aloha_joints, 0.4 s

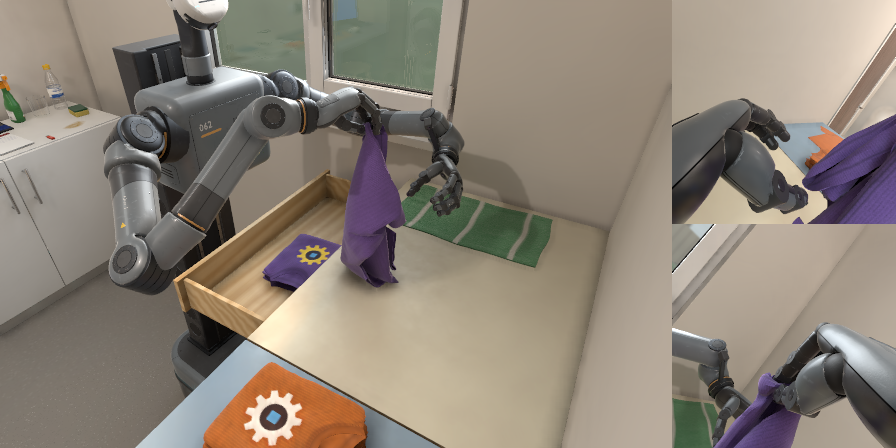R joints 46 42 -27 135 54 -49 25, 489 67 564, 34 64 -70, 33 61 72, 0, tips 14 38 123, 24 50 125, 6 52 125, -13 47 121. L joints 25 57 -12 101 119 -52 16, 589 156 387, -22 -89 -39, -94 30 -14, 60, tips 17 -9 124, 27 -85 125, 6 -85 125, -16 -86 121. Torso joints 603. Base. Camera 957 -645 911, -51 65 -57, 80 61 -2
[0.429, 0.993, -0.210, 1.767, 2.075, -0.909, 0.274, 0.62, 0.017, -0.009, 0.124, 0.027, -0.085, 0.125, 0.006, -0.085, 0.125, -0.016, -0.086, 0.121, 0.805, 0.728, -0.463, 2.349, 0.936, -0.855, 0.429, 0.00, 0.014, 0.038, 0.123, 0.024, 0.050, 0.125, 0.006, 0.052, 0.125, -0.013, 0.047, 0.121, 0.603, 0.000, 0.000, 0.000]

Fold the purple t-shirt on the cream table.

[0.420, 1.007, -0.254, 1.810, 2.071, -0.848, 0.442, 0.62, 0.017, -0.009, 0.124, 0.027, -0.085, 0.125, 0.006, -0.085, 0.125, -0.016, -0.085, 0.121, 0.806, 0.728, -0.462, 2.349, 0.937, -0.856, 0.431, 0.00, 0.023, 0.077, 0.102, 0.022, 0.025, 0.111, 0.006, 0.039, 0.118, -0.013, 0.047, 0.121, 0.602, 0.000, 0.000, 0.000]
